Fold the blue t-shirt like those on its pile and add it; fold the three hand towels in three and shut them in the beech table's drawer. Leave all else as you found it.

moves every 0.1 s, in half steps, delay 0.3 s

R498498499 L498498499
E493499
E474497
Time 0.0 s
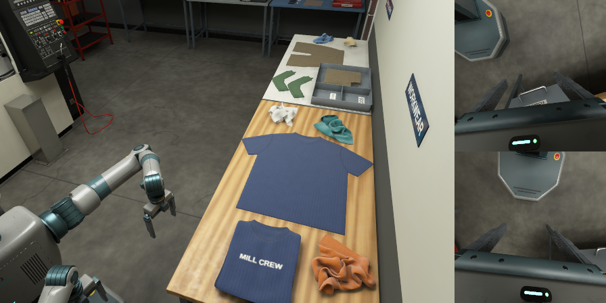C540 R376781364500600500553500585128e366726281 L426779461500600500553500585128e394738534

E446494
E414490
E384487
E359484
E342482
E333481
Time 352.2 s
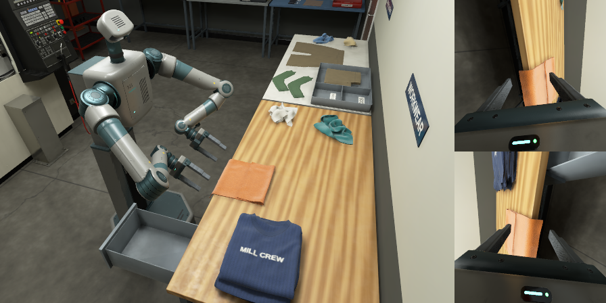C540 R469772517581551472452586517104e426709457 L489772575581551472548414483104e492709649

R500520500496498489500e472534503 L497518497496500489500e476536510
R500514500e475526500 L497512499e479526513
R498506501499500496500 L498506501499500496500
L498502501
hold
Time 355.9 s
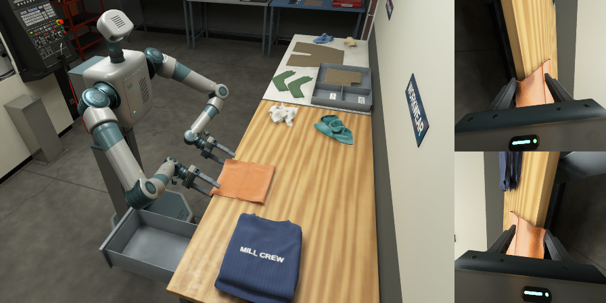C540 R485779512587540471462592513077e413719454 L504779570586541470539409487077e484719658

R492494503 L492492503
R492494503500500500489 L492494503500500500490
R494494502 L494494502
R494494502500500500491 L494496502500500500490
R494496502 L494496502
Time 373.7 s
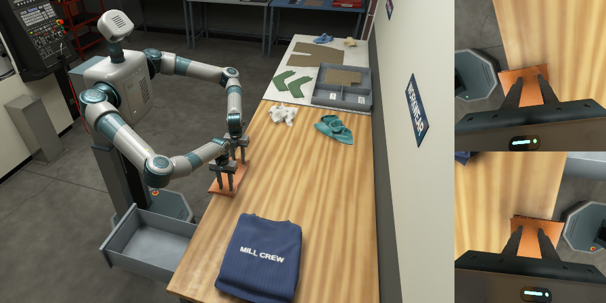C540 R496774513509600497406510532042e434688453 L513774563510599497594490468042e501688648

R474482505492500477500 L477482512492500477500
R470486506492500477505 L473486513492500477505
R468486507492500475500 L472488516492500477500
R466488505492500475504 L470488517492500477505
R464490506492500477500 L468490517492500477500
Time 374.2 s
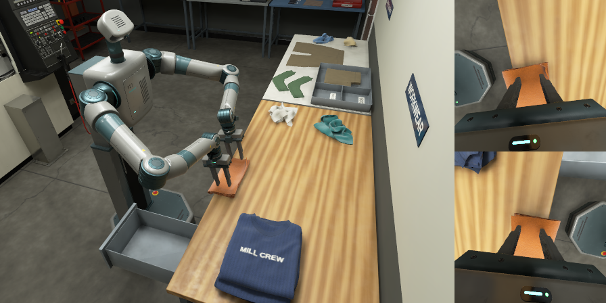C540 R494769514522597493408523532051e431687450 L510769564522597493592477469051e500688652

R462490507492500477505 L466490518492500475504
R463492508490500478500 L465492516492500475500
R465492508490500476505e491520499 L467490515492500475505
R467492507492500475500 L468492513492500477500
R469492508492500477500 L470492512492500477500e493520498
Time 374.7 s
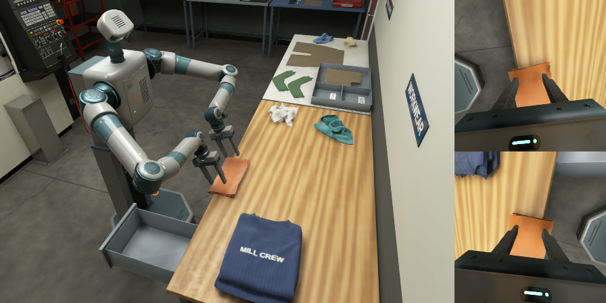C540 R486767515540591487414542530065e426691447 L504766568540591487586458471065e498691658

R471496508492500477500 L473496509492500477500e492524496
R473498509492500477504 L473500509494500477504
R473506509492500475500 L473506509494500477500
R473510509492500475500 L473510509494500475500
R472514510492500475500 L472514510492500475500
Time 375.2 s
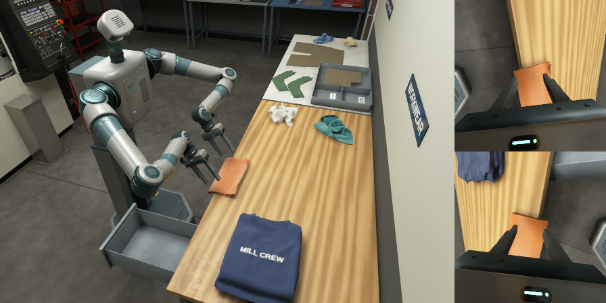C540 R480765517553583482422556527070e425695448 L498765570553583482578444474070e497695658

R472518510492500477504 L472518510492500475505
R473522509492500477500 L473522509492500477500
R475524508490500476503 L475526508492500477500
R477526508490500476500e490548527 L479526507492500475500
R479528507492500475500e490546527 L480528509492500475504
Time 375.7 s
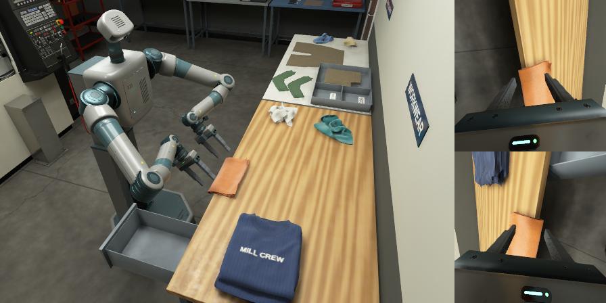C540 R475768518567571478433571523078e422705451 L493768572567571478567430477079e493705656

R484528508492500475500e487544523 L483528506492500475500
R489528504492500477505e473552520 L487528505492500477503e468548500
R496528501492500477500e461556515 L496528499492500477500e461552511
R506528498493500479504e455554509 L506528498493500479504e458552520
R525526492494500481500 L525526494494500481500e472534516
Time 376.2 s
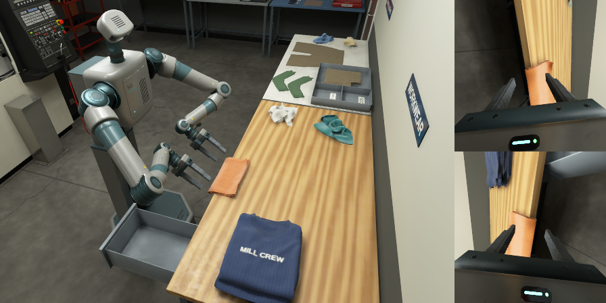C540 R471773520578557474446582519081e420715456 L489773574578557474554418482083e488716655

R542524486495500485500 L544522487495500485500
R553516482496500489500 L555514481496502489500
R555508481 L555508481
R549500483 L547500484
R539496485500500500497 L538498487500500500500
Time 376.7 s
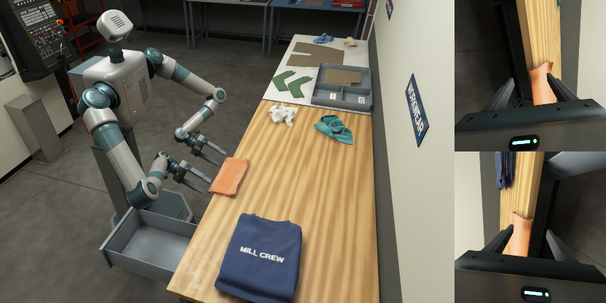C540 R473779519585543471459590514090e413724458 L492779573585544472541410486090e481724657

R528496488500500500497 L527496491
R519496494 L519496494
hold
hold
hold
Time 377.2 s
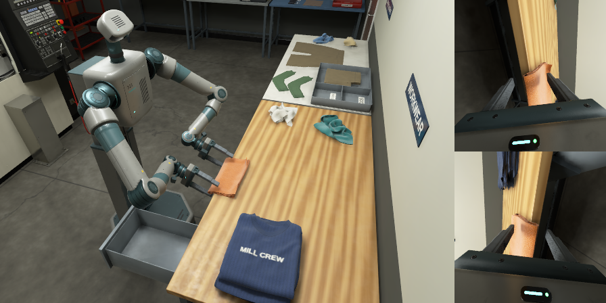C540 R483780515586541470462591514087e414722457 L502780569586541471539409486090e483722657

R498498501 L498498501
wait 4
L500498500
R500498500
hold
hold
hold
R496496501500500500497 L498498501500500500495
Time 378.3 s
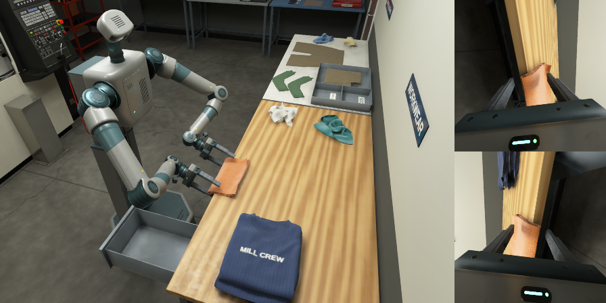C540 R485780515586541470462591513087e415721457 L503780569586542471539409486090e483721657

R496494501500500500487 L496496501500500500484
R494492502 L496492499e505494496
R494488502500498500486 L494488500499500498486e508492497
R492486503 L492486501
R492486503500500500488 L492486503499500498488
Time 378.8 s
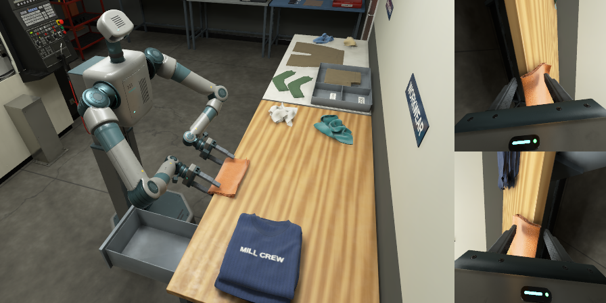C540 R485780515586541470461591513074e415721457 L503780569586542471539409486074e483721657

R492488503 L492486503
R493490504500500500487e506494500 L492488503498500501488
R493492504 L492492503
R492492503499500498489 L492494503500500500489
R492494503 L492496503
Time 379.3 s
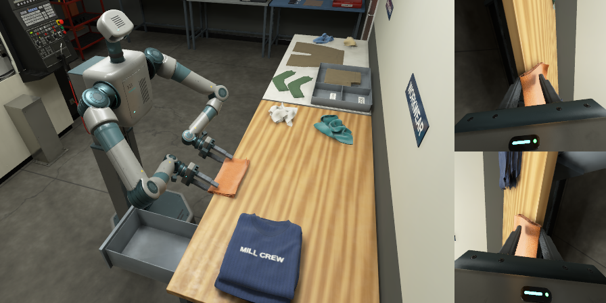C540 R484778515586541471461591513048e415721456 L502778569587541471539409487048e484720656

R492498503500500500493 L492498503499500498493
R492502503 L492500503
R494504502500500500497 L494504502500500500495
R494504502 L496504501
R496504501 L496504501
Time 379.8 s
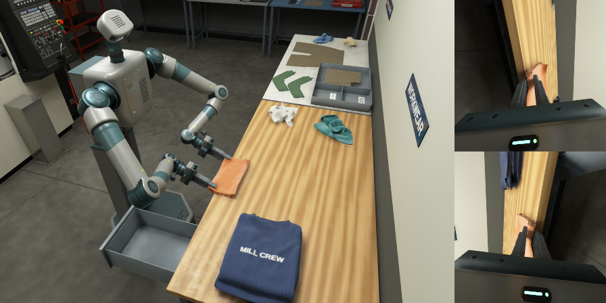C540 R483777516587541471462591513017e415720457 L501777569587541471539409487018e484721657

hold
hold
hold
R498498501500500500493 L498500501500500500493
hold
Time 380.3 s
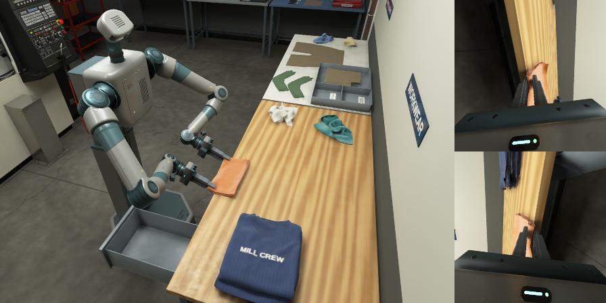C540 R482778516587541471462591513015e415721457 L500778569586541471539409487014e483721657

hold
L498498501
R498498501500500500497
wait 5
R500496500 L500496500500502500500
R500494500499500503500 L500492500
R504488499499500504500 L502484499501502504500
R506480498503500508500 L504478499502500506500
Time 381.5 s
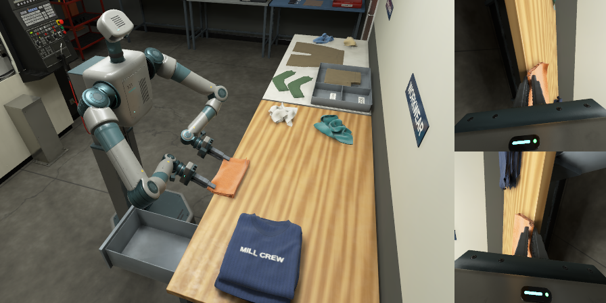C540 R482778516587541471461591513010e415721457 L500778570586541471539409487009e483721657

R508470497503500509500 L509470497503500509500
R509464497505500513500 L511464496505500513500
R513458495505500515500e521456480 L514458497506500517500e529454505
R513454495506500519500 L514454497506500519500e531448504
R513450495507500521500 L513450495507500521500
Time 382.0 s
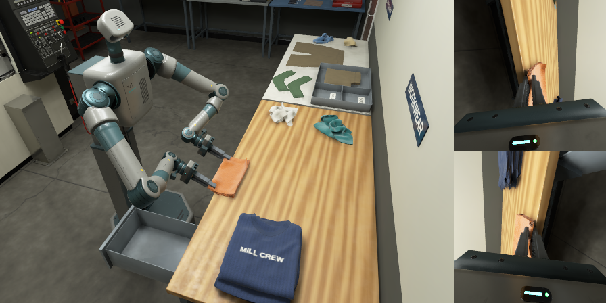C540 R483775516585544471458590514010e416719456 L501775569585544471542410486009e485719658

R511450496508500523500 L511450496507500521500
R509450497508500523500 L509450497508500523500
R509448497508500523500 L508450497508500523500
R508448497508500525500 L508448497508500525500
R506448498509500527500 L506448498509500527500
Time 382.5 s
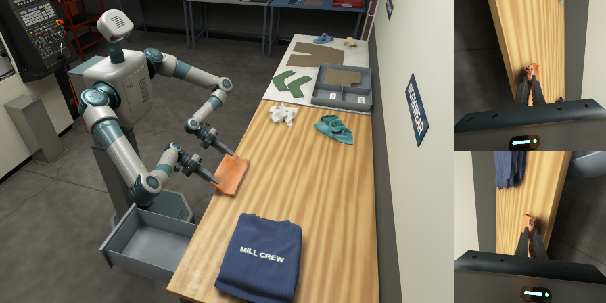C540 R486766515578557473446582518009e420709451 L504766568578556473553417482009e491709659

R504450499509500527500e520434485 L506448498509500527500e527434499
R503450497510500528500 L506450498510500528500
R504448499510500528500 L506448498510500528500
R504448499510500530500 L504448499510500530500
R504448499511500532500 L504448499511500532500
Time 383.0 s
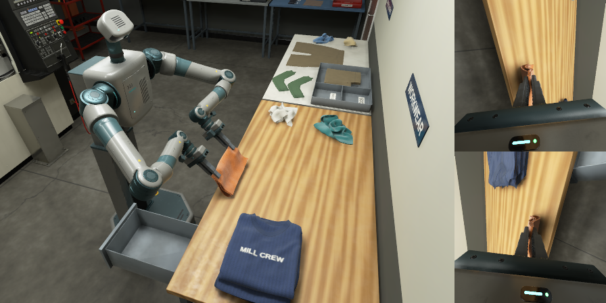C540 R488756514567571477433570523009e423697448 L506756568566571477567430477009e496697660

R504448499511500532500 L504448501511500532500
R504448499512500534500 L502448499512500534500
R502448499512500534500 L502448499512500534500
R500450500512502534500 L500450500512500534500
R498452501511502532500 L500454500511500532500
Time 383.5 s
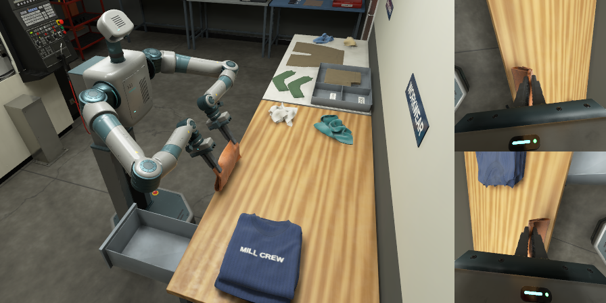C540 R489746513549585483419552527009e427684445 L508745567549585483581448472009e500684659

R498460501510500528500 L498460501510500528500
R499466503508500523500 L498468501508500523500
R499476503506500517500 L498476501506500517500
R498484501504500511500 L498484501504500511500
L496490501
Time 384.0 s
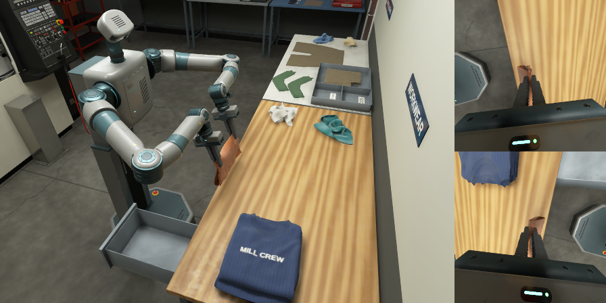C540 R490736513528596490409529531009e430674445 L508736567528596490590471469009e502673658

R498494501
hold
hold
hold
hold
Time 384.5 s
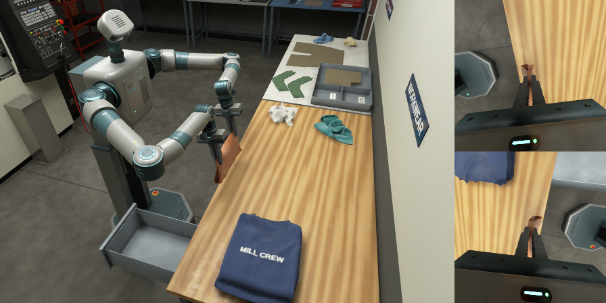C540 R490733513520598493407521531009e431671446 L508733567520598493592479468009e503671656

hold
hold
L498498501
hold
hold
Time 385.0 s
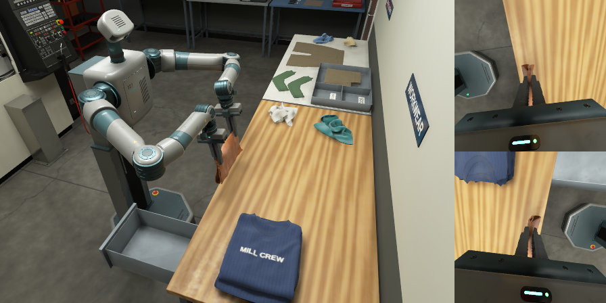C540 R490733513520598493407521531009e431671446 L508733567520598493592479468009e503671656

hold
hold
B500500496
B500500486
R496498499 B500500474
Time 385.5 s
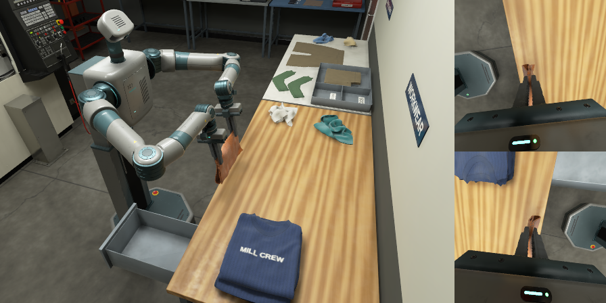C540 R490733513520598493407521531009e431671446 L508733567520598493592479468009e503671656

B500500463
B500500452
B500500442
B500500434
B500500428
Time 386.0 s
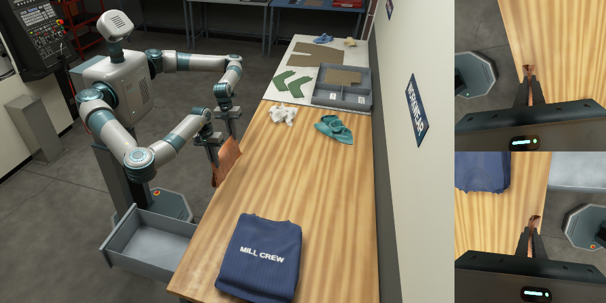C540 R485733505519598491410521537009e422671442 L507733558519598491590479462009e507671647

B500500423
B500500419
B500500418
B500500418
R499498501 B500500421
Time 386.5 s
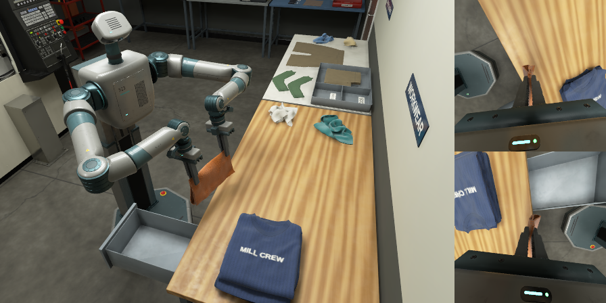C540 R458733475516598487423521560009e376671431 L493733520516598487577479439009e518671601

B500500425
B500500431
B500500438
B500500447
B500500457
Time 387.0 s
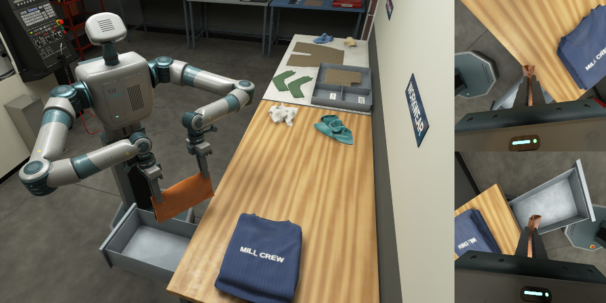C540 R426733454512598483441521578009e340671431 L472733489512598483559479422009e518671565

B500500468
B500500480
L501498503
hold
hold
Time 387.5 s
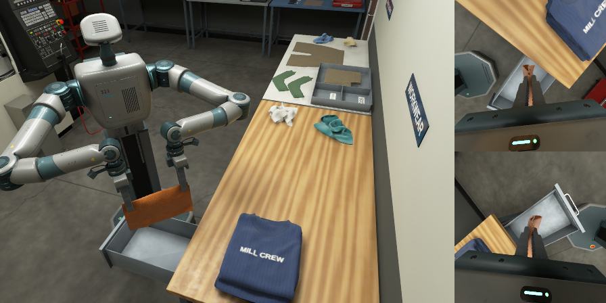C540 R401733445509598481455521587009e313671438 L452732471509598481544479413009e511671538

hold
hold
hold
hold
hold
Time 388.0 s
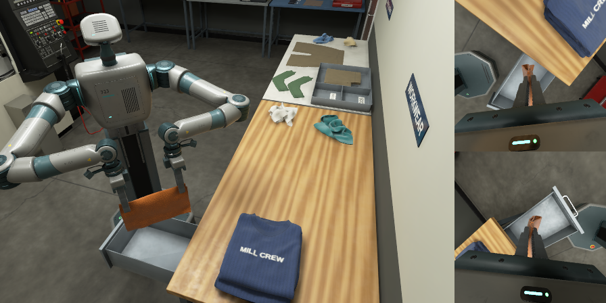C540 R400733444509598481457521588009e311671439 L451733469509598481543479412009e510671536

R497498501500502500500 L498498499
R495498502502504501500 L497498496503504499500
R488498503502510501500 L495498487503508499500
R482498505504516500500 L493500479504514500500
R475500506506522501500 L492500467504520502500
R471502506506526501500 L489502459505526503500
R467504508507530504500 L486504451507530504500
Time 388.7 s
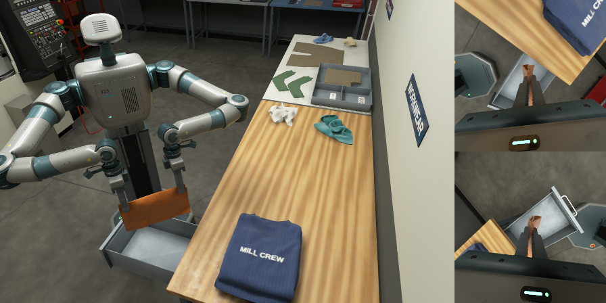C540 R399733444508598482459520589009e311671439 L450733468508598482540480411009e510671535

R466508510507532504500 L483506447508532502500
R469510509510532503500 L483508447508534502500
R471512510508532502500 L481510448506532501500
R473512509508532502500 L483512449506532501500
R475512510508530502500 L482514451506530501500
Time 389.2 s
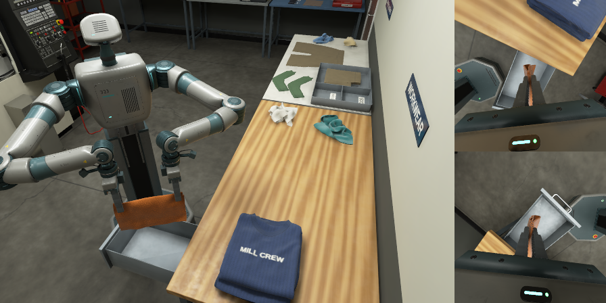C540 R392734445503599485478515596009e307672439 L448734458503599486523486404009e506671529

R480514508508528502500 L483516454506528501500
R483516507506526501500 L483516458504526500500
R483518507506524501500 L484516461504524500500
R486520506505524498500 L484518461505524498500
R488522507505522498500 L483522463505522498500
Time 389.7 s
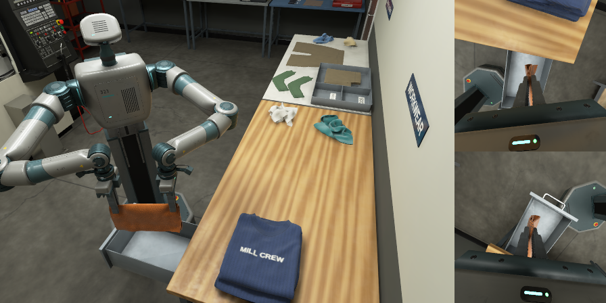C540 R387737447500600491499509600009e304675440 L444737447500600492501492400009e498671521

R488528505505522498500 L484526463504520497500
R490532506504520500500 L485532466503520499500
R493536505504520500500 L486536469503520499500
R495542506504518500500 L487542471503518499500
R494544504505518498500 L486544473503516499500
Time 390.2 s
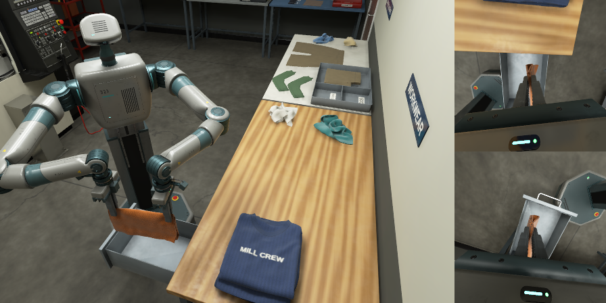C540 R384742448499600495516505599009e301679441 L441742439499600496485496401009e489673514

R494544504505516498500 L487546476503514499500
R496542503504514497500 L489542477503514499500
R498538504503510499500 L491538482501512498500
R498532504500508500500 L495530488501508498500
R501522503500506500500 L496522494501506498500
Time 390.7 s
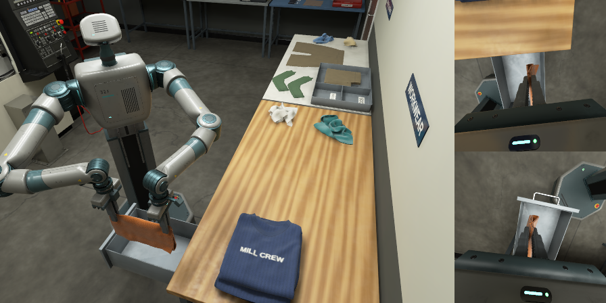C540 R383751448500600499528501596009e299684442 L438751432499600499472499404009e480677508

R501512503 L499512497
R501506503 L500506500
hold
hold
hold
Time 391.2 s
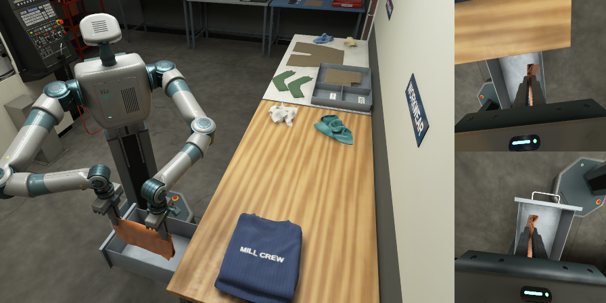C540 R383757448500600500533500595009e298688443 L437757430500600501468501405009e474680506

hold
hold
hold
L502496505
hold
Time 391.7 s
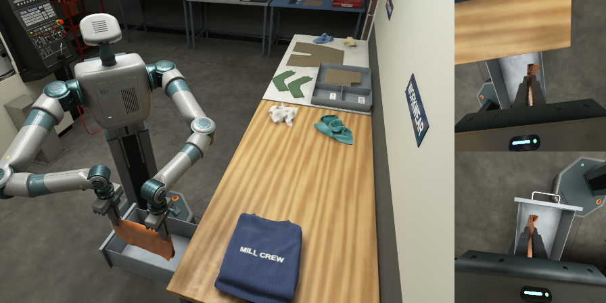C540 R383758448500600500533500595009e298688443 L437758429500600500467500405009e474681506

hold
hold
hold
hold
hold
hold
